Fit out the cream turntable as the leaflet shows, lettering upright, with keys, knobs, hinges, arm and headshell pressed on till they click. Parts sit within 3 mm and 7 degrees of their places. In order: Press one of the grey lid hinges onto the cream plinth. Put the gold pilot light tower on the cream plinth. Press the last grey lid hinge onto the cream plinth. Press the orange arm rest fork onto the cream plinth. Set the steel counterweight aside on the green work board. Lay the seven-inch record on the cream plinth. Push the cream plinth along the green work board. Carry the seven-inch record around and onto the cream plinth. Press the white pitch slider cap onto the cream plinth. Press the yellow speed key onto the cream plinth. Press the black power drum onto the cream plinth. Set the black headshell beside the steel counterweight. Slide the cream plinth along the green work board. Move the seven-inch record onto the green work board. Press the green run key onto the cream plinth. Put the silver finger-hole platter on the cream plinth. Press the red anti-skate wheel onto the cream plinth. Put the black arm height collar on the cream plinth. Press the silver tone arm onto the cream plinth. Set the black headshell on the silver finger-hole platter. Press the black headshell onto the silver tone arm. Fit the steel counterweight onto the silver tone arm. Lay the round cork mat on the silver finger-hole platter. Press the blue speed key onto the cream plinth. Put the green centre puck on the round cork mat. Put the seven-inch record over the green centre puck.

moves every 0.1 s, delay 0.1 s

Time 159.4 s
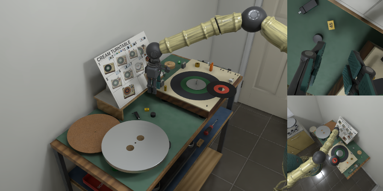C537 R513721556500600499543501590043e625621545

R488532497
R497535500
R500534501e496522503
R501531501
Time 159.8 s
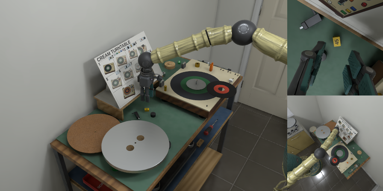C537 R505736554501600500542500591043e616635540

R501525501
R500514500
R500505500500500500500
hold
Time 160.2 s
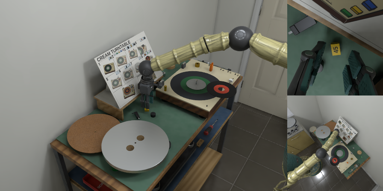C537 R505745554501600500542500591043e615640540

hold
hold
hold
R501499500
hold
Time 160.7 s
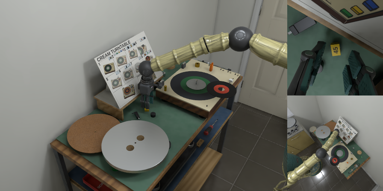C537 R505745555501600500542500591043e615640541

hold
hold
R500509500
R500518501
R500521501
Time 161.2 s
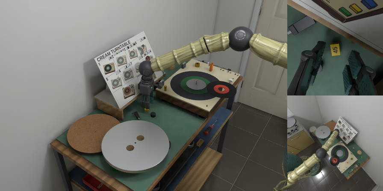C537 R506746555501600500542500591043e615640541

R499517501
R500510500
hold
hold
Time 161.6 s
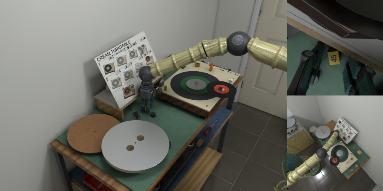C537 R506753555501600500542500591043e614646540

hold
R500500500500500500460
R500500500500500500460
R500500499500500500460
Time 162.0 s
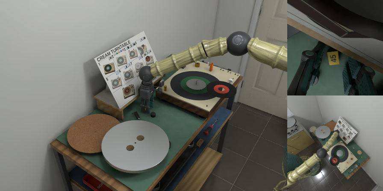C537 R506753555501600500542500591025e614645540

R500500499500500500475
R500500500
hold
R500497500
R500486499
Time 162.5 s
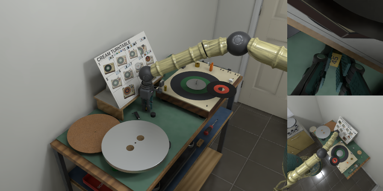C537 R506753555501600500542500591017e614645540

R500472500
R500457500e509474503
R501447499e510470504
R503442501
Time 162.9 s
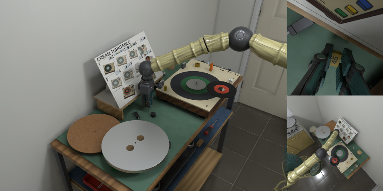C537 R505742555500600500542500591017e615638541

R507443503500501500500
R522456511500508500500
R538472520499515499500e533464520
R549488527499519499500e539469526
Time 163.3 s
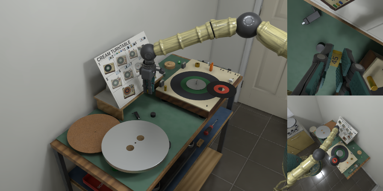C537 R510719557500600501546499589017e622621543

R552499529499521500500e540472525
R553503528500521500500e539475523
R553503527500520499500
R554502528500520499500
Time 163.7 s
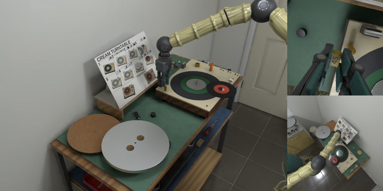C537 R531717569499600500570500572017e640608553

R554502529499521499500e537479515
R553502528499521499500e537482514
R553503527500520499500e536483512
R552502527500520499500e536484510
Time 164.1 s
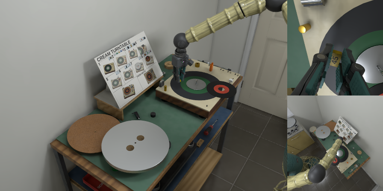C537 R555718581500600499588501547017e656599560

R552502527500520499500e535485509
R552502528500520500500e535485508
R552502528500521500500e534486506
R553502527500521499500e533488505
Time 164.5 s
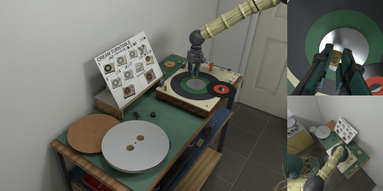C537 R578719592499600499598501518017e672592564

R552502527500520499500e532490504
R552501527500520499500e532490504
R552502528500520499500e531492504
R553502528500520499500e531492503
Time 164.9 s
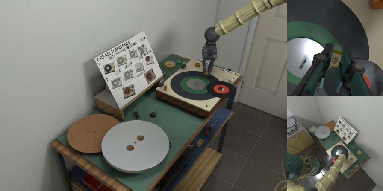C537 R601720604499600499599500487017e687587566

R552502527500520499500e530494502
R552501527501520500500e530494501
R551503526501520500500e528496502
R545504524500518499500
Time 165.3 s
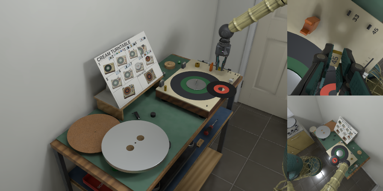C537 R624721616499600499591500458017e701584567

R537508520500515499500
R521514512500509499500
R507517503
R500512500
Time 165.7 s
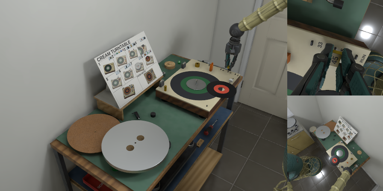C537 R640725624499600499580500439017e708585568

R499504499
hold
hold
hold
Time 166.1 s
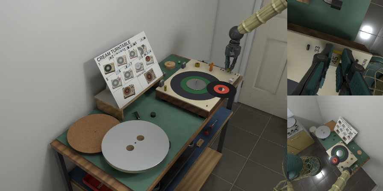C537 R640728624500600499580500439017e706586569

hold
hold
hold
R499499499
hold
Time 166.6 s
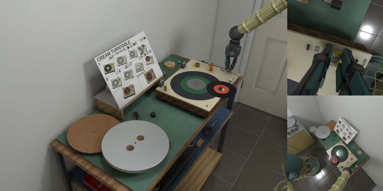C537 R640728624500600499580500439017e706586569

hold
hold
R498500499502500499500
R496501499503500498500e490497497
R496501499
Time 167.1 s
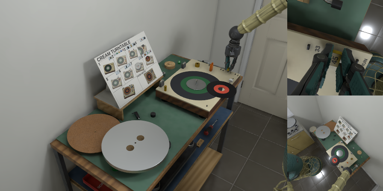C537 R639728624501600501580500439017e704586568

R499502499
R501504500
R501506500
R499507499
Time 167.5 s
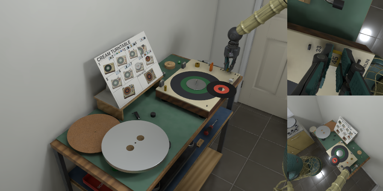C537 R639729624502600502580500439017e703586569

R499508499
R500510499
R500514499
R500512499
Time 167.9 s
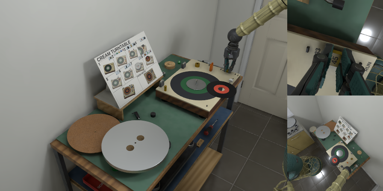C537 R639732624502600502580500439017e702587569

hold
hold
R500508499
R500504499500500499515
R500503499
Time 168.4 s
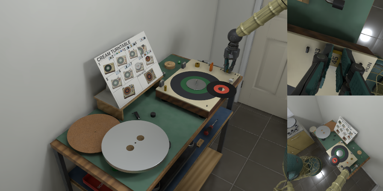C537 R639732624501600502580500439017e702588570

hold
hold
R500496499
R500484499e508493496
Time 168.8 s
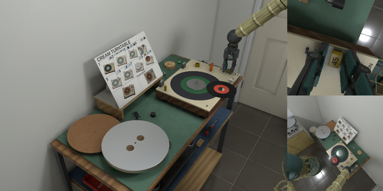C537 R639733624502600502580499439032e701588569

R497473498500499500514
R484470489
R469474478500499500500
R456485471500498500500e475490488
